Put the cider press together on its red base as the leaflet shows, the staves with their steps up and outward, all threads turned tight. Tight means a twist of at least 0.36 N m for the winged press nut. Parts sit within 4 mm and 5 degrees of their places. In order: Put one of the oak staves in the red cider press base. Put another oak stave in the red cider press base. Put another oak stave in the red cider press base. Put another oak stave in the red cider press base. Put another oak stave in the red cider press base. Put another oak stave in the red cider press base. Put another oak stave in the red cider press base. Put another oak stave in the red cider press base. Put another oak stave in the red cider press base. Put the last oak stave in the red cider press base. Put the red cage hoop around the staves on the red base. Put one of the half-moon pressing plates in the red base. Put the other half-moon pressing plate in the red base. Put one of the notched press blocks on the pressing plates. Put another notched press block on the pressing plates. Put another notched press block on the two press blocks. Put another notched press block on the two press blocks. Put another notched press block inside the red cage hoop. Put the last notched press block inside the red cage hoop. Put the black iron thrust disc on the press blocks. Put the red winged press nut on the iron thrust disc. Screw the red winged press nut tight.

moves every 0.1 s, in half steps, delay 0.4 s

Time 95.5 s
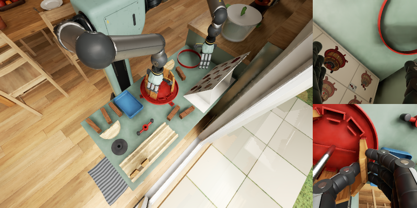C563 R500683368492600498454494411007t500485645i523510647m500510646r477510646e459573327 L588695440500600500506500600126t500576645i523426647m500426647r477426647e572598506

R495508503499500498500
R497508502499500498500e507500503
R496510500
R496510500
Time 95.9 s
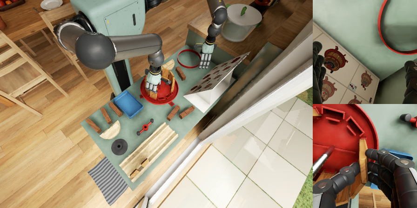C563 R499684369496600495454494411007t500485645i523510647m500510646r477510646e458573326 L588695440500600500506500600126t500576645i523426647m500426647r477426647e572598506

R497508499
R497504499
R497498499
hold
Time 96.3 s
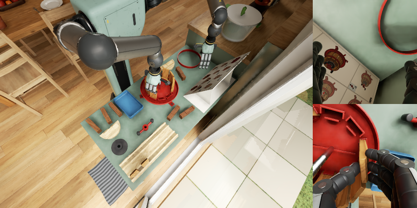C563 R498687369496600495454494411007t500485645i523510647m500510646r477510646e459573326 L588695440500600500506500600126t500576645i523426647m500426647r477426647e572597506

hold
hold
hold
hold
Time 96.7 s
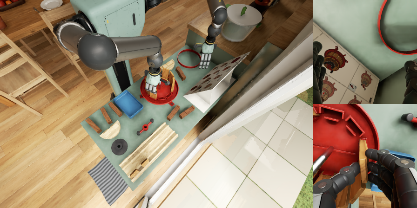C563 R498687369496600495454494411007t500485645i523510647m500510646r477510646e460574326 L588695440500600500506500600126t500576645i523426647m500426647r477426647e572598506

Rt500507497i500495498m500497499
Rt500503499i500498499m500499500r500498499
R497498499t500499500i500501500m500501500r500501500
hold
Rt500499500i500501500r500501500
R498494501t500499500i500501500m500501500r500501500
R496476500t500498500i500502500m500502500r500502500
R496454493500504500500t500494500i500506500m500507500r500506500
R493440460501522497500t500491500i500511500m500510500r500510500
R489438423501540497500t500491500i500511500m500510500r500510500
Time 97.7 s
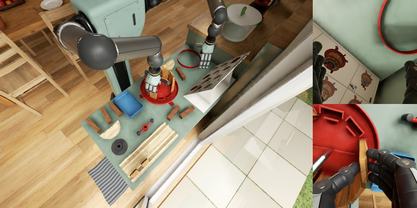C563 R498687369496600495454494411010t500484645i523511647m500511646r477511647e460574326 L588695440500600500506500600126t500576645i523426647m500426647r477426647e572598506

R484448395502552499500t500495500i500507500
R484458384502560499500t500498500r500504500
R485466381502562499500e429498470
R486470378500562500500m500501500e437500477
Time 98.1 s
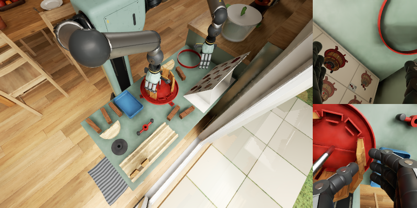C563 R498676363497600495444494417024t500478645i523519647m500519647r477518647e449568322 L588696440500600500506500600126t500576645i523426647m500426647r477426647e572598506

R485482381500562500500e450510479
R484494379500564500500e463518480
R485508376500564500500e475524482
R484522379500562500500
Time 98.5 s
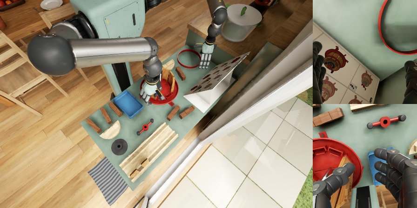C563 R495668338496600499413496450032t500474645i523524647m500523647r477524647e431567315 L588695439500600500506500600126t500576645i523426647m500426647r477426647e572598506

R483534382498560501500
R484544388498558501500
R486554390499558503500
R487558392499558503500
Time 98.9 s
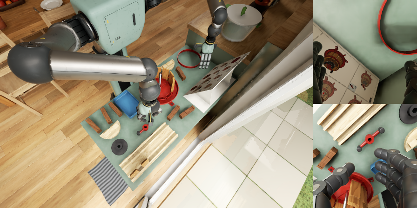C563 R493667314496600501401496490032t500474645i523524647m500524647r477524647e425571311 L588695440500600500506500600126t500576645i523426647m500426647r477426647e572598506

R489560395498556501500
R488558402498550501500
R489546423498540501500
R494528450498528501500
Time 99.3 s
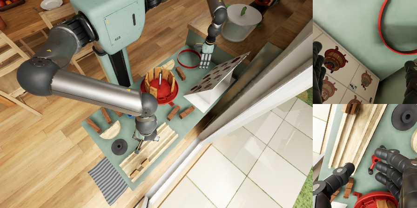C563 R490676289495600504406494535032t500474645i523524647m500524647r477524647e426580308 L588695440500600500506500600126t500576645i523426647m500426647r477426647e572598506

R496512477497514499500
hold
hold
hold
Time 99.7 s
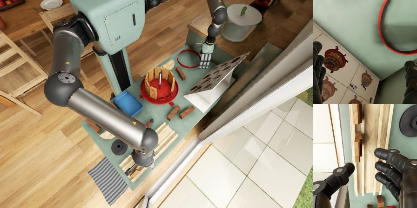C563 R488689268495600506426492567032t500474645i523524647m500524647r477524647e434592307 L588695439500600500506500600126t500576645i523426647m500426647r477426647e571598506

hold
R502518503t500503500i500496500m500497500r500496500
R503534505500498500500t500505500i500495500m500495500r500495500
R500540504t500505500i500495500m500495500r500495500
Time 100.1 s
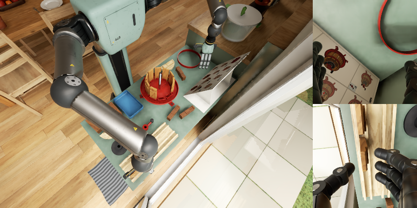C563 R488690265495600505431493572032t500474645i523524647m500524647r477524647e436594307 L587695440500600500506500600126t500576645i523426647m500426647r477426647e571598507

R497534502t500505500i500495500m500495500r500495500
R497520502t500505500i500495500m500495500r500495500
Rt500505500i500495500m500495500r500495500
Rt500505500i500494500m500495500r500495500
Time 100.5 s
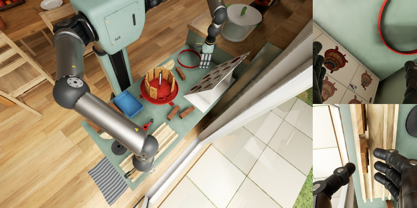C563 R488694265495600505430493571028t500476645i523521647m500522647r477521647e437596307 L588695440500600500506500600126t500576645i523426647m500426647r477426647e571598506

R498498501t500505500i500494500m500495500r500495500
Rt500505500i500494500m500495500r500495500
Rt500505500i500494500m500495500r500494500
Rt500499500i500499500m500495500r500499500
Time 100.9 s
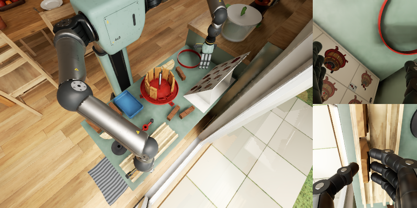C563 R488699265495600505430493571016t500482645i523515647m500516647r477515647e437599306 L588695440500600500506500600126t500576645i523426647m500426647r477426647e571598506

Rt500504498i500498498m500499499r500498498
Rt500508497i500496498m500498499r500497498
Rt500511496i500495498m500497498r500496498
hold
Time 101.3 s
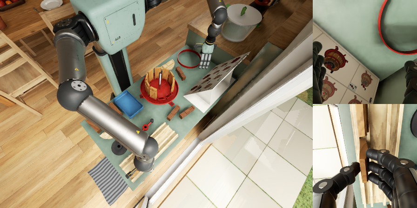C563 R489699265495600505430493571008t500485646i523510648m500511647r477511647e438599306 L588695440500600500506500600126t500576645i523426647m500426647r477426647e571598506

hold
hold
Rm500496498
R497498502
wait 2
R497476502
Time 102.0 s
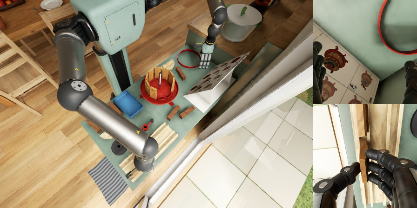C563 R489699265495600505430493571007t500486645i523510647m500511646r477511647e438599306 L588695440500600500506500600126t500576645i523426647m500426647r477426647e571598506

R498452508500496500500
R506444538500476500500
R515450572500452500500e488444507
R523462593500436500500e492448510
R527474603500428500500e502460511
R528482605500426500500
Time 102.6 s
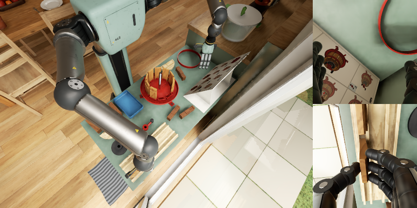C563 R489694266495600505429493570007t500486645i523510647m500511646r477511647e436596306 L588695439500600500506500600126t500576645i523426647m500426647r477426647e571598506

R526484606501426502500
R526484606501428502500
R527482607503426501500
R526482606504428502500
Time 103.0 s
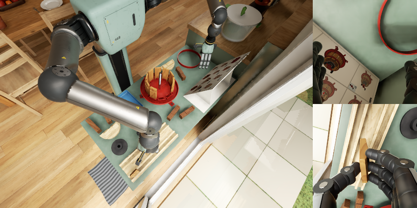C563 R494686287494600502404494526007t500486645i523510647m500511646r477511647e433583308 L587695440500600500506500600126t500576645i523426647m500426647r477426647e572598506

R526482606502426503500
R525482604502428503500e551468539
R525484604503428505500
R526482606503428505500
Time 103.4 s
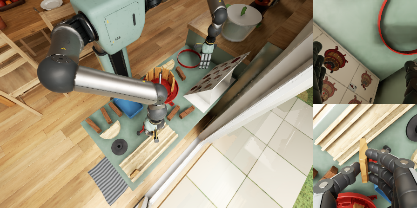C563 R499683307493600499403493478007t500486645i523510647m500511646r477511647e437578311 L588695440500600500506500600126t500576645i523426647m500426647r477426647e572598506

R525482604503428505500
R524482602504428507500
R525484604504428507500
R524484602504430507500
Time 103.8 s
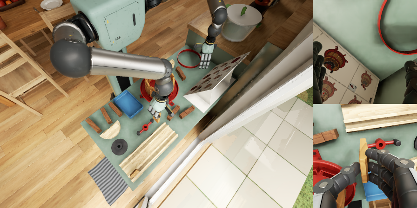C563 R505679331491599495430491429007t500486645i523510647m500511646r477511647e447571320 L588695440500600500506500600126t500576645i523426647m500426647r477426647e572598506

R522488596504434507500
R514508566503456505500
R504526530503478501500
R499522510
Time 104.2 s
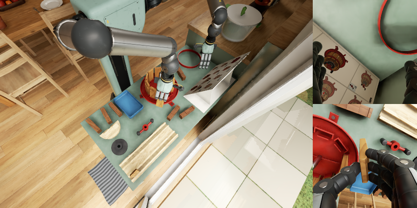C563 R511676353489599492479490403007t500486645i523510647m500511646r477511647e460566332 L588695440500600500506500600126t500576645i523426647m500426647r477426647e572598506

hold
R497498499500500500500
hold
hold
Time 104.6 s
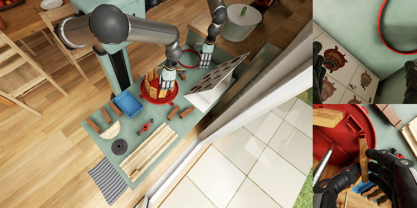C563 R515678368489599491514492401007t500486645i523510647m500511646r477511647e468565341 L588696440500600500506500600126t500576645i523426647m500426647r477426647e572598506

R497500499
R495504496502502499500
R494506494504502500500
R495508496
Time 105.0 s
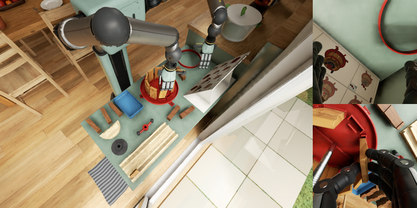C563 R515679368489599491515493401007t500486645i523510647m500511646r477511647e469566341 L588695440500600500506500600126t500576645i523426647m500426647r477426647e572598506

R496510498503502501500
R497510499
R500508500
R500504500501500497500
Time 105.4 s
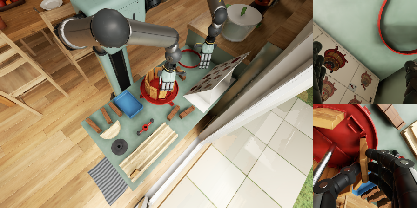C563 R515680368489599493514494401007t500486645i523510647m500511646r477511647e468567340 L588695440500600500506500600126t500576645i523426647m500426647r477426647e572598506

R500502500500500496500
R496500500499500494500
R491500501500500493500
R490500499502500492500
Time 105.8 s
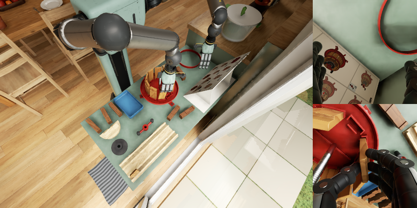C563 R515682368488599494514495401007t500486645i523510647m500511646r477511647e469569339 L588695440500600500506500600126t500576645i523426647m500426647r477426647e572598506

R487500498502500492500
R487502498500500493500
R488502500501500495500
R490504499501500495500e491496493
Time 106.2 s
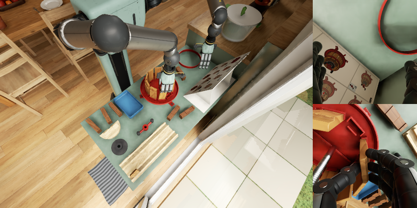C563 R515683368492600494513495401007t500486645i523510647m500511646r477511647e467569338 L588695440500600500506500600126t500576645i523426647m500426647r477426647e572598506

R490506499501500495500e494500494
R493508500500500496500
R493510500
R495510499501500497500
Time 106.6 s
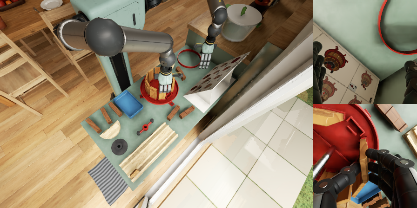C563 R513683367497600495513495401007t500486645i523510647m500511646r477511647e464569334 L588695440500600500506500600126t500576645i523426647m500426647r477426647e572598506

R496510500
R497510499
R497508499
R497498499
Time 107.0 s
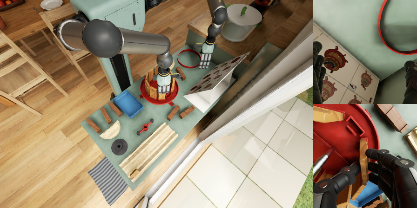C563 R512685367500600495513495401007t500486645i523510647m500511646r477511647e464569333 L588695440500600500506500600126t500576645i523426647m500426647r477426647e572597506

Rt500509496i500494497r500496499
hold
hold
hold
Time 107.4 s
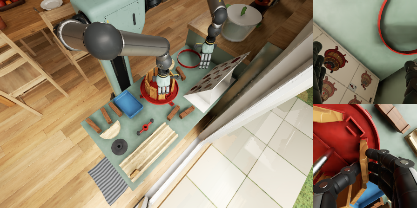C563 R512687367501600495513495401007t500486645i523510647m500511646r477511646e464570332 L587695440500600500506500600126t500576645i523426647m500426647r477426647e572597506

hold
Rt500507497i500495498m500497499r500497499
R497496499t500502500i500498500m500499500r500499500
Rt500499500i500501500m500501500r500501500
hold
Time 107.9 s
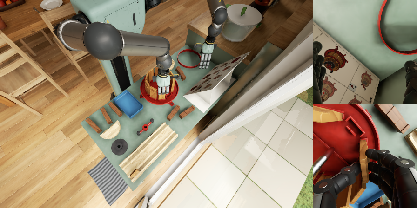C563 R512687367501600496513495401007t500487645i523510647m500511646r477511647e464570332 L588695440500600500506500600126t500576645i523426647m500426647r477426647e572597506

Ri500501500m500501500r500501500
R497494502t500499500i500501500m500501500r500501500
R496476500t500497500i500503500m500503500r500503500
R494452494500504500500t500493500i500508500m500507500r500507500
R487434466500522500500t500491500i500511500m500510500r500510500
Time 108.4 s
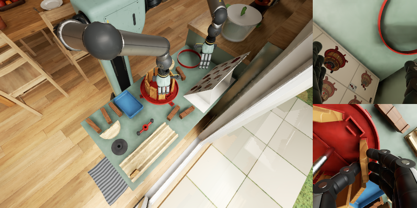C563 R512687367501600496513495401010t500485645i523511647m500512647r477512647e463570332 L588695440500600500506500600126t500576645i523426647m500426647r477426647e572597506

R476428433502542499500t500492500m500509500
R466436404503558498500
R460452391504566500500
R461468384503572501500
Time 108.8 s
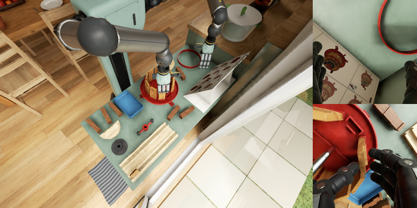C563 R511680366501600495510495401018t500481645i523516647m500517647r477517647e461567332 L588695440500600500506500600126t500576645i523426647m500426647r477426647e572597506

R460480382503574501500e433506466
R460496382501574502500
R460508382501574502500
R459522380501574502500
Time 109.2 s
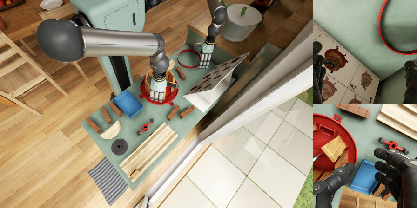C563 R504667344500600498465498406032t500475645i523523647m500524647r477523647e443562323 L587695439500600500506500600126t500576645i523426647m500426647r477426647e572597506

R459530385500570500500
R459534389498570501500
R460538386499572503500
R460538386499570503500e497538483
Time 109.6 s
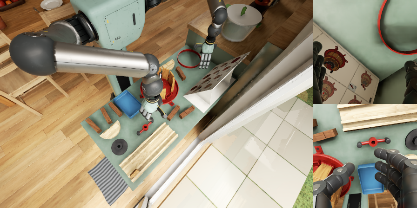C563 R496667318498600500420499440032t500474645i523523647m500524647r477523647e429566315 L588695440500600500506500600126t500576645i523426647m500426647r477426647e572597506

R461538388499570503500e503538486
R462536390499570503500e513542487
R461538388499570503500
R462536390498568504500
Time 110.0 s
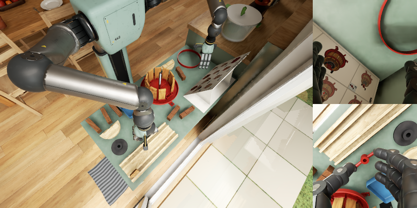C563 R488676293497600502400497491032t500474645i523523647m500524647r477523647e423575309 L587695440500600500506500600126t500576645i523426647m500426647r477426647e572597506

R463536394498566504500
R472526421497550502500
R480518447497534502500
R489506474498518501500
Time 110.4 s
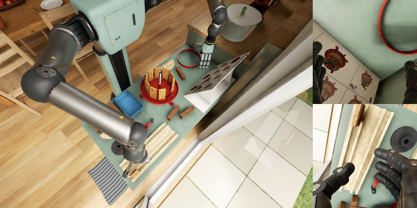C563 R480684268496600504410494543032t500474645i523523647m500524647r477523647e424584306 L587695440500600500506500600126t500576645i523426647m500426647r477426647e572597506

hold
hold
hold
hold
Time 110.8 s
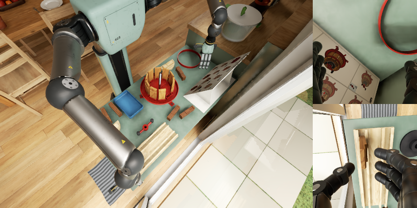C563 R475690252495600505431493572032t500474645i523523647m500524647r477523647e434595306 L587695439500600500506500600126t500576645i523426647m500426647r477426647e571598506

hold
R499518503t500504500i500495500m500496500r500495500
R501536506t500506500i500494500m500495500r500493500e507536496
R499542505i500494500m500495500e507538496
R497540502t500506500i500494500m500495500r500493500
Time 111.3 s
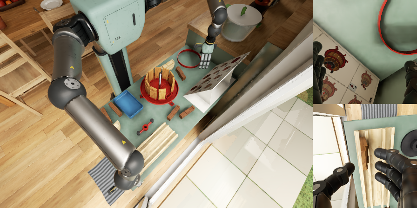C563 R475690252495600505431493572032t500474645i523523647m500524647r477523647e434595306 L587695440500600500506500600126t500576645i523426647m500426647r477426647e571598506

R497524502t500506500i500494500m500495500r500493500
Rt500506500i500494500m500495500r500493500
Rt500506500i500493499m500495500r500493499
Rt500506500i500493499m500495500r500493499
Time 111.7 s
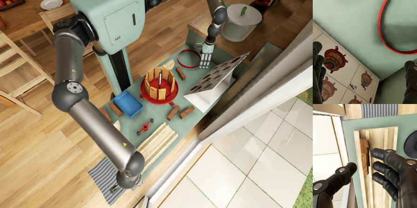C563 R475696252495600505431493572024t500479645i523518647m500520647r477518647e434600305 L588695440500600500506500600126t500576645i523426647m500426647r477426647e572598506

Rt500501499i500498499m500495500r500498499
Rm500495500
Rm500495500
Rt500504498i500498499m500499499r500498499
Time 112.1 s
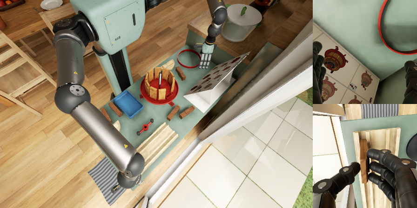C563 R475699252495600505431493572012t500485645i523512647m500514647r477510647e435602305 L587695440500600500506500600126t500576645i523426647m500426647r477426647e571598506

Rt500508498i500497499m500499499r500496499
Rt500511496i500496499m500497498r500495498
Rt500511496i500495498m500496498r500494498
Rm500495498
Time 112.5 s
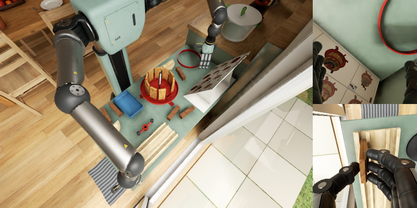C563 R475699252495600505431493572008t500484645i523510647m500510647r477509647e434602305 L588695440500600500506500600126t500576645i523426647m500426647r477426647e571598506

R498494501
R498474501
R501452509499494498500
R512446539501472497500
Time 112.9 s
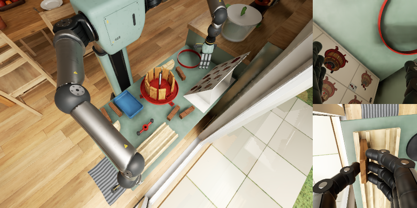C563 R475699252495600505431493572007t500486645i523510647m500510647r477509647e435602305 L587695440500600500506500600126t500576645i523426647m500426647r477426647e571598506

R525452569501450497500
R534466589500434496500
R540480598500428496500
R543486600501426497500
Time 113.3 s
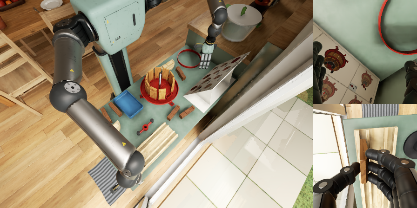C563 R476693254495600504427494568007t500486645i523510646m500510647r477509647e433598305 L588695439500600500506500600126t500576645i523426647m500426647r477426647e571598506

R543486600499426498500
R543484600499426498500e517468513
R542484601501426497500e521478511
R542486601499424498500e524490509
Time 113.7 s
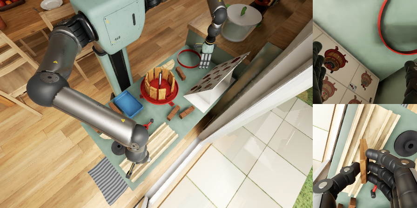C563 R484686273497600502403496524007t500486645i523510646m500510647r477509647e425588305 L587695440500600500506500600126t500576645i523426647m500426647r477426647e571598506

R541486599499426498500
R541486599500426500500
R541484599498426501500
R541486599498426501500
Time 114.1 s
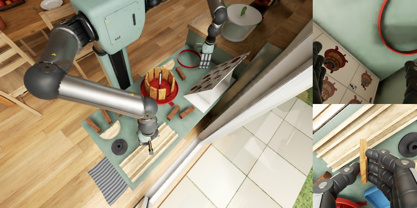C563 R494683295498600499405498468007t500486645i523510646m500510647r477509647e427582307 L588695440500600500506500600126t500576645i523426647m500426647r477426647e572598506

R542486601498426501500
R541486599498426501500
R540484598498426501500
R542484601498424501500e563472551
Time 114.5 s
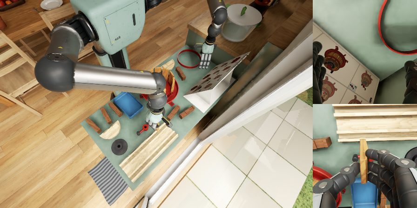C563 R503681317498600497438496422007t500486645i523510646m500510647r477509647e435578311 L588695440500600500506500600126t500576645i523426647m500426647r477426647e572598506

R540486597497426502500
R541486599497426502500
R542486601498426504500e563472574
R540486597496428505500e560470581
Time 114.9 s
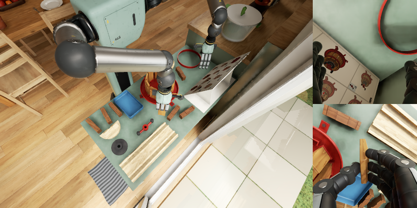C563 R513678339500600494490494401007t500486645i523510646m500510647r477509647e448573319 L588695440500600500506500600126t500576645i523426647m500426647r477426647e572598506

R534490589495434503500e553484573
R523510561498454501500e540502548
R510526532501476502500
R502520508500492500500
